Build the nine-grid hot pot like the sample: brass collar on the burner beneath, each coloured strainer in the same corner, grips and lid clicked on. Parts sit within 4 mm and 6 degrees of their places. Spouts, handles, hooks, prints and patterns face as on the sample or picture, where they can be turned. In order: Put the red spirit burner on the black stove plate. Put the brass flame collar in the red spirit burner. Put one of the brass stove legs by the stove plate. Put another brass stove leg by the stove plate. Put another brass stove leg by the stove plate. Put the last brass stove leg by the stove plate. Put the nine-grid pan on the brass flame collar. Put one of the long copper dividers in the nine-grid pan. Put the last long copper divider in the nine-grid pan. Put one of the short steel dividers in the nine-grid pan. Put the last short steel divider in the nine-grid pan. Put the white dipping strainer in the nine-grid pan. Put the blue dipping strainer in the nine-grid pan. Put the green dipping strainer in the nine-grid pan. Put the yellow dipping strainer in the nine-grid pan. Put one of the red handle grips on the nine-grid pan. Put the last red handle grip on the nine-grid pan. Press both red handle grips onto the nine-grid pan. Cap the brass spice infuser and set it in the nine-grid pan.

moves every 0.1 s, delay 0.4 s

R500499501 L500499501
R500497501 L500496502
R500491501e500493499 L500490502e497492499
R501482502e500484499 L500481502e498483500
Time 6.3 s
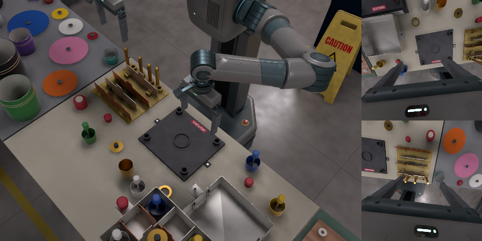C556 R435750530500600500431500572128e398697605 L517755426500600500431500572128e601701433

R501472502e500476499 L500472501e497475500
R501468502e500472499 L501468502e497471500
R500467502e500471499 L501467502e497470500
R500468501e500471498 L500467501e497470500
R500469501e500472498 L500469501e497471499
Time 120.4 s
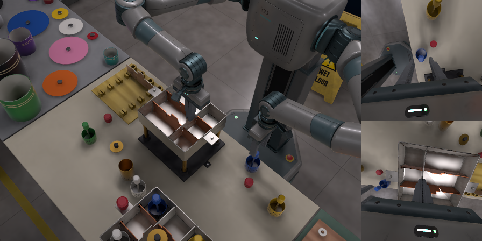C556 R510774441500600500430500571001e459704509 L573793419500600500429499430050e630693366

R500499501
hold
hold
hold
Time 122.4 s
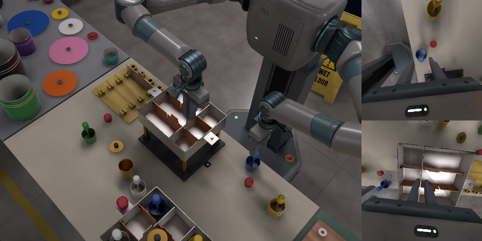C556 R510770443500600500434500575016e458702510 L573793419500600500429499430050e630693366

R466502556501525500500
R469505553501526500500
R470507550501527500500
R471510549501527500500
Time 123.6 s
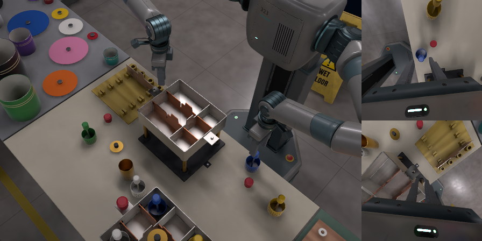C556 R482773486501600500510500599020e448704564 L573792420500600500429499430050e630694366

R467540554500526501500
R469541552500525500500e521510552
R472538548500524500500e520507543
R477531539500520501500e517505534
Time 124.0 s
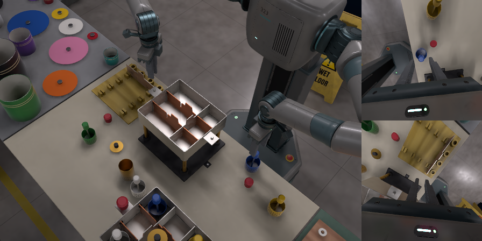C556 R472782502501600500538499592020e451710585 L573792420500600500429499430050e630694366

R484523529500515501500
R491513518
R496506509
hold
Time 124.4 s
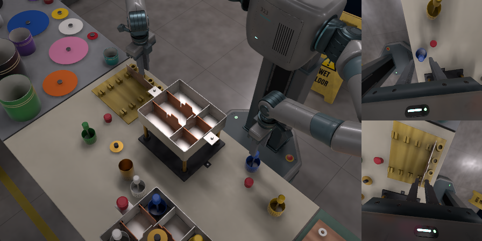C556 R462795518501600500562499579020e458714602 L573792420500600499429499430050e630693366

hold
R501499500500501500500
hold
hold
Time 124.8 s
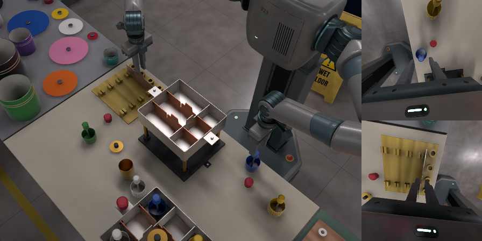C556 R457801526501600500571500570020e461715609 L573792420500600499429499430050e630693366

hold
hold
R501499500
R501499499
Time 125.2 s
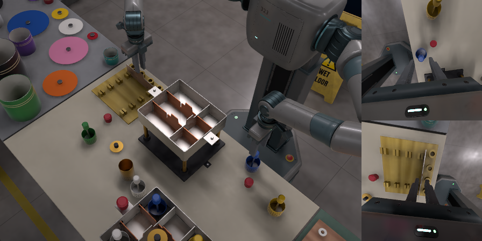C556 R457801526501600500572500569020e461715609 L573792420500600499429499430050e630693366

R502499498
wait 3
R501500501
R501506501
R502513501501500501500
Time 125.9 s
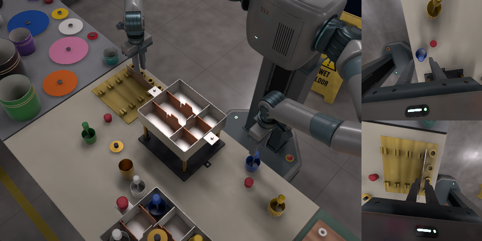C556 R457801525501600500572500569020e461715609 L573792420500600499429499430050e630693366

R502519501
R502522501
R501518501
R501513500
hold
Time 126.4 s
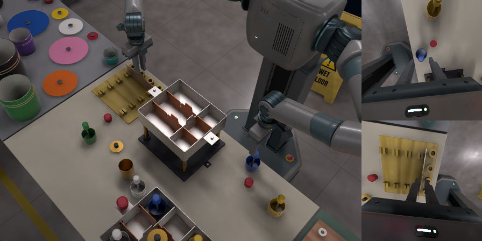C556 R457803525500600500572500569020e461716608 L573792420500600499429499430050e630693366

hold
hold
R501499500500500500480
hold
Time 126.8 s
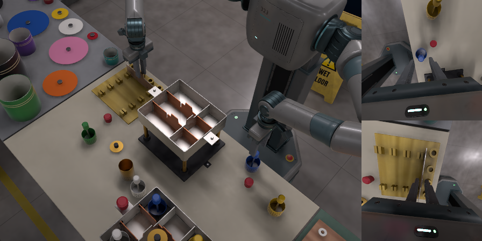C556 R457809526500600501572499569020e460717607 L573792420500600499429499430050e630693366

hold
hold
hold
hold
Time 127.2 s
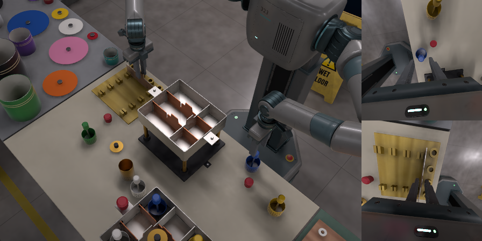C556 R457810525500600501572500569005e460718607 L573792420500600499429499430050e630693366

R501490501
R502479500
R503463498499504500500
R505451495499509500500
R508440489500513500500
R511433482500514500500
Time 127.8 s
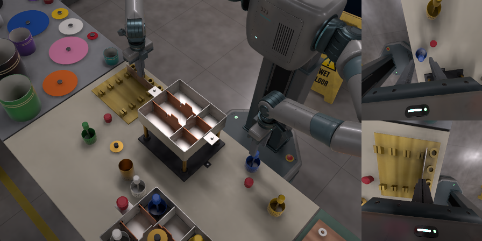C556 R457809526500600501572499569001e460718607 L573792420500600499429499430050e630693366

R514429477500514500500e489480478 Le500501500
R516428474500513500500e487478472
R518428472500512500500e486474468
R519430472501512500500
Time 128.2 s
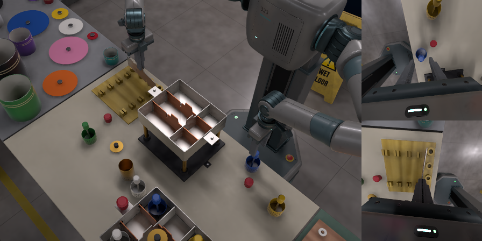C556 R459794524500600500578500563001e461715608 L573792420500600499429499430050e630693366

R518435472500513500500
R517444474500515500500
R514459478500518500500
R513475481500522500500
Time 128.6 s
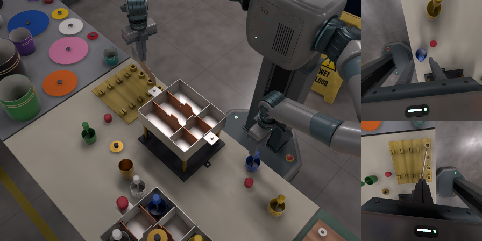C556 R463772516500600500586500551001e457708602 L573792420500600499429499430050e630693366

R513486479500525500500
R516493474500526500500e492489468
R521496465500526500500e491486457
R526498456500526500500
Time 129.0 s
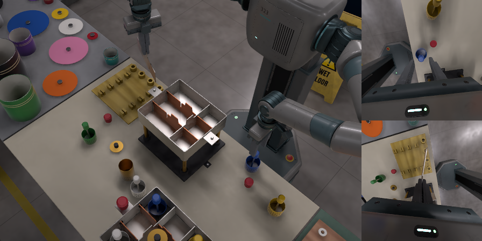C556 R468756508500600500593500536001e454701592 L573792420500600499429499430050e630693366

R529498450500526500500
R531499447500525500500
R531500448500525500500
R530501451499526500500
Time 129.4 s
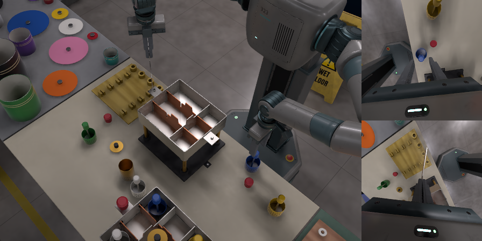C556 R472754499500600500600500509001e451698582 L573792420500600499429499430050e630694366

R528501454499527500500e502490443
R526501456499527500500e504490447
R524501458499527500500e506490449
R524502460499526500500
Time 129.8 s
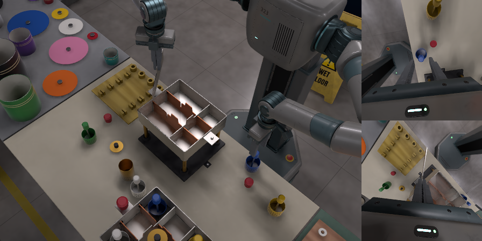C556 R481754483500600501598500482001e449693563 L573792419500600499429499430050e630693366

R522503462499526500500
R521504465499525500500
R517503472500522500500
R513502480500517500500
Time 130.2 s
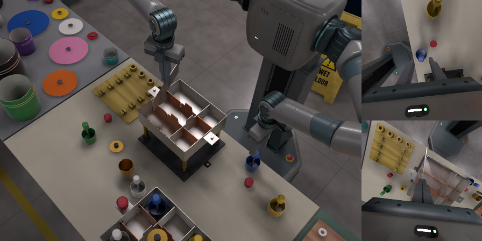C556 R489755469500600500589500455001e450690546 L573792420500600499429499430050e630693366

R508501488
hold
hold
hold
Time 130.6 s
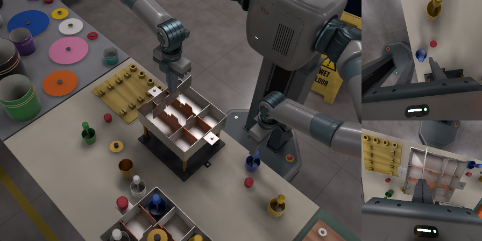C556 R495756459500600500575500433001e452689533 L573793419500600499429499430050e630693366

R501499501
hold
hold
hold
hold
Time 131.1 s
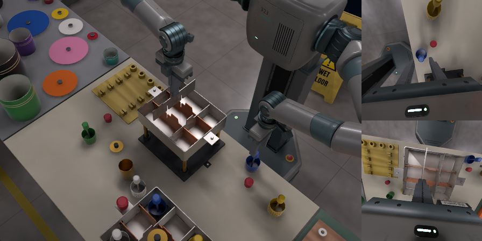C556 R496757456500600500570500429001e453688530 L573792419500600500429499430050e630693366

R500499503
hold
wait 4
R500501501
R500504500500501500500
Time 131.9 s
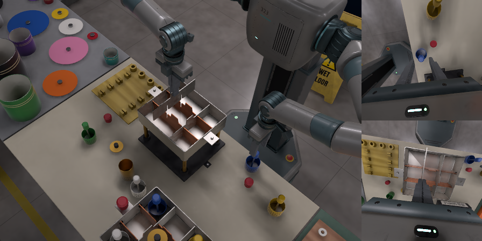C556 R496757457500600500570500429001e453688530 L573792419500600500429499430050e630693366

R500506500
R500507500
R500506500
R500506500
R500506501
R501507501
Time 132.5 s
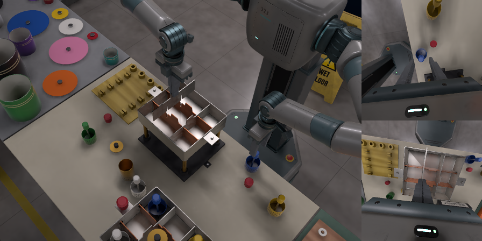C556 R496758456500600500570500429001e453689530 L573792419500600500429499430050e630693366

R501507501
R501507501
R501507501
R501507501
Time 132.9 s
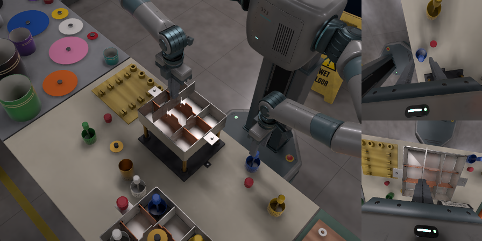C556 R496760456500600500570500428001e453690529 L573792419500600500429499430050e630693366

R500507501
R500507501
R500507501
R501507501
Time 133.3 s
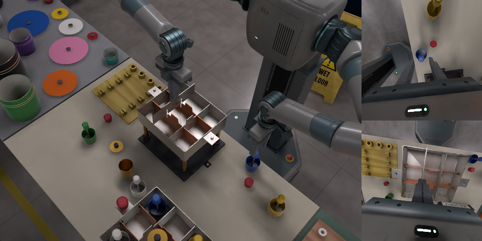C556 R496763456500600500570500428001e452692529 L573792419500600500429499430050e630693366

R501507501
R501507501
R501507501
R501507501
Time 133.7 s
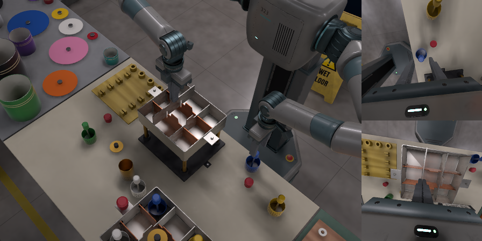C556 R496765456500600500570500428001e452694529 L573792419500600500429499430050e630693366

R501507501
R500507501
R500507501e500502499
R500507501
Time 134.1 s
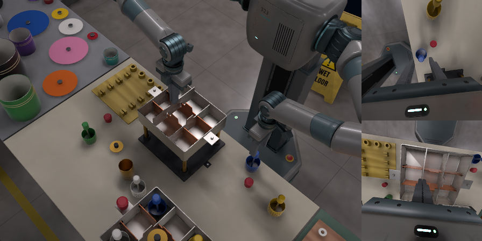C556 R496768456500600500570500428001e452695529 L573792419500600500429499430050e630693366

R501507501
R501506501
R501507502
R501507501
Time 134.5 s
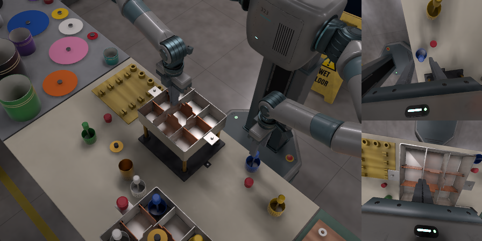C556 R496770456500600500570500428001e452696529 L573792419500600500429499430050e630693366

R501507501
R501507501
R500507501
R500506501
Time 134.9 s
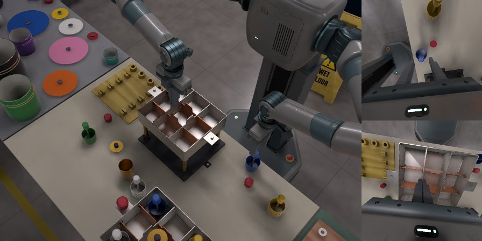C556 R496773456500600500570500428001e452697529 L573792419500600500429499430050e630693366

hold
R501499501
hold
hold
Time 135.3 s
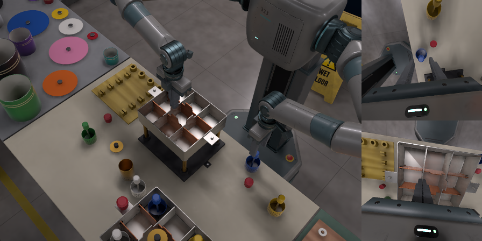C556 R496775456500600500570500428001e452699528 L573792419500600500429499430050e630693366

hold
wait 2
R500499501500500500515
hold
hold
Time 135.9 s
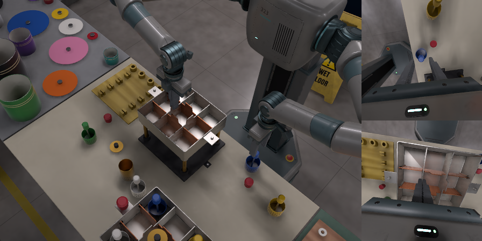C556 R496776456500600500570500428001e452699528 L573793419500600500429499430050e630694366

R501493501
R501485501
R497475493
R490468481
R481473465
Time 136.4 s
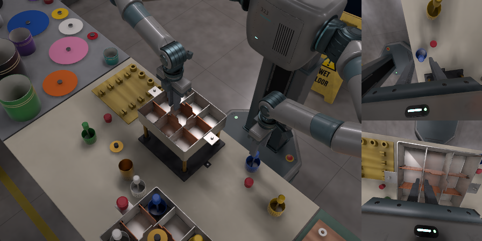C556 R496776456500600500570500428016e452699528 L573792419500600500429499430050e630693366

R473485450500500500533
R468499441
R466510437
R465517436
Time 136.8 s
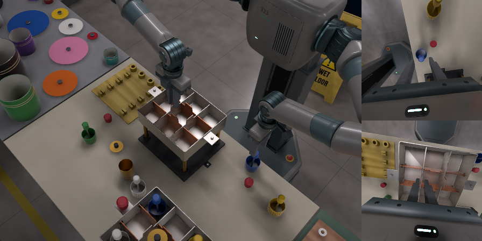C556 R495770454500600500570500428016e452696528 L573792420500600499429499430050e630693366

R465523436
R465528437
R466532439
R467536440
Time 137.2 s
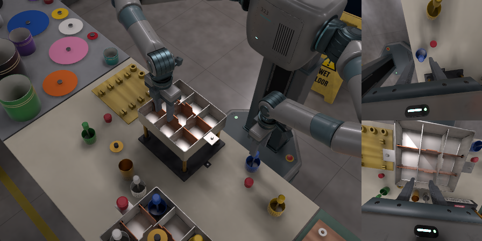C556 R486767438501600501570500428049e456696517 L573793419500600499429499430050e630693366

R468539442
R470539446498499502500
R473537452
R479531464
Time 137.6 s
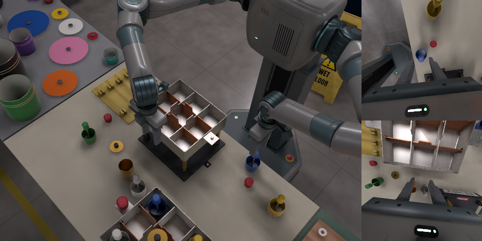C556 R475775418501600501570500428049e463703502 L573792419500600499429499430050e630693366

R486522476
R492513488
hold
hold
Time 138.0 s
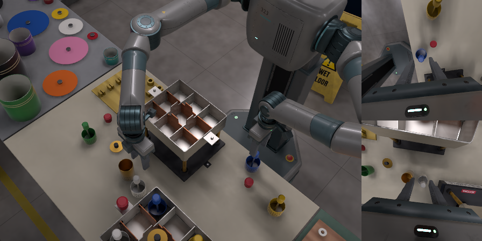C556 R466787400501600501570500429049e475711485 L573793419500600499429499430050e630693366

hold
hold
R501501501
R501506501
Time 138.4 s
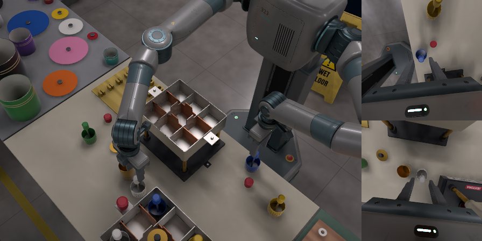C556 R462792394500600500571500429049e483716477 L573793419500600500429499430050e630693366

R501512501
R501520501
R501526502
R501526502
